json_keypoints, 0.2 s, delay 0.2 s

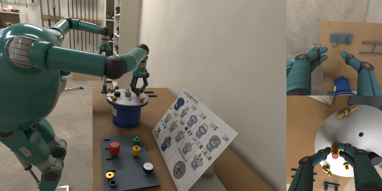R 558 -69 194, 0 -1 -100, -94 -33 0, 13, tips 0 -16 145, 12 13 146, -12 15 146. L 395 423 249, 1 0 -100, 100 -1 1, 34, tips 0 26 145, 12 -25 147, -12 -25 146. Base. Camera 296 -1024 561, 27 89 -37, 96 -26 9
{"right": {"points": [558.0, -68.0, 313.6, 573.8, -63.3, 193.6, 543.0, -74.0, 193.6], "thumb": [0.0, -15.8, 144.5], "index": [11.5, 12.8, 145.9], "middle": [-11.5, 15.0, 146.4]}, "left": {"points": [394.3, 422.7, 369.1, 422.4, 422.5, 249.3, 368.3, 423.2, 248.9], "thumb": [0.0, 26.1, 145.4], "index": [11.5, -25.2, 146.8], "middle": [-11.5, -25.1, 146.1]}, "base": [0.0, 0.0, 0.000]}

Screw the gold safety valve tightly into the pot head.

{"right": {"points": [557.7, -68.8, 313.5, 567.2, -73.8, 193.6, 550.0, -63.6, 193.4], "thumb": [0.0, 17.2, 124.2], "index": [11.5, -11.6, 133.4], "middle": [-11.5, -12.6, 132.6]}, "left": {"points": [394.3, 423.3, 368.4, 422.2, 423.0, 248.7, 368.2, 423.8, 248.2], "thumb": [0.0, 25.8, 145.5], "index": [11.5, -25.4, 146.1], "middle": [-11.5, -25.4, 146.2]}, "base": [0.0, 0.1, 0.000]}
